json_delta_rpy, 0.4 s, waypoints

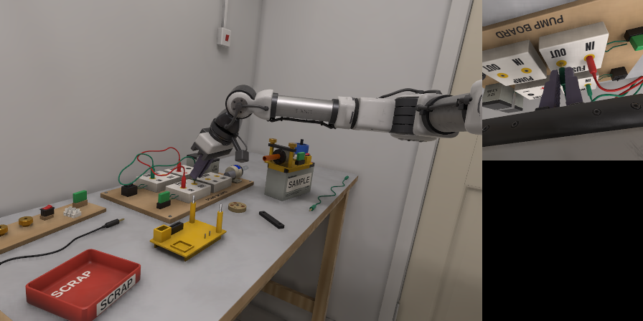R 846 -227 849, 50 -1 -87, 0 100 -1, 10. Base. Camera 377 411 1079, 46 -86 -23, -86 -49 10

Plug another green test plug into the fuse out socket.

{"arm": {"position": {"x": 0.0, "y": 0.0, "z": -12.5}, "rotation": {"roll": 0.0, "pitch": 0.1, "yaw": 0.0}, "grip": 0.00}, "base": {"forward": 0.1, "left": -0.1, "turn_left": 0.0}}
